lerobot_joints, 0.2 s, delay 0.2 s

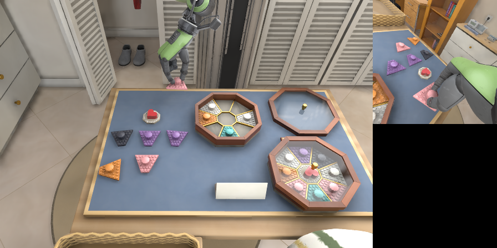R joints -45 51 130 -88 130, 222 -407 102, 17 4 -98, 0 -100 -4, 8, tips 15 30 124, 16 61 126, 7 44 65, -10 41 57. Torso joints 797. Base. Camera 795 -650 604, -59 29 -75, 43 90 1
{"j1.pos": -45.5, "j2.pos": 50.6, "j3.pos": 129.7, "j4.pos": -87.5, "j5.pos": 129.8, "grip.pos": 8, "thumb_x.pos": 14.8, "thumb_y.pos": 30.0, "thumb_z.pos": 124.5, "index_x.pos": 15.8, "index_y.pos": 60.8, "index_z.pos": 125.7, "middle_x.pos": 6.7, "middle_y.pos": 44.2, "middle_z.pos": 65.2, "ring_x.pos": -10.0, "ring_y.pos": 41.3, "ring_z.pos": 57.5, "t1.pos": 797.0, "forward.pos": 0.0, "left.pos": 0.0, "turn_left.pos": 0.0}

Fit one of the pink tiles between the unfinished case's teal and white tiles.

{"j1.pos": -44.7, "j2.pos": 49.0, "j3.pos": 127.9, "j4.pos": -86.2, "j5.pos": 128.3, "grip.pos": 0, "thumb_x.pos": 16.8, "thumb_y.pos": 42.0, "thumb_z.pos": 121.5, "index_x.pos": 17.4, "index_y.pos": 49.6, "index_z.pos": 122.3, "middle_x.pos": 6.7, "middle_y.pos": 44.8, "middle_z.pos": 63.2, "ring_x.pos": -10.0, "ring_y.pos": 42.1, "ring_z.pos": 56.2, "t1.pos": 838.2, "forward.pos": 0.1, "left.pos": 0.0, "turn_left.pos": 0.0}
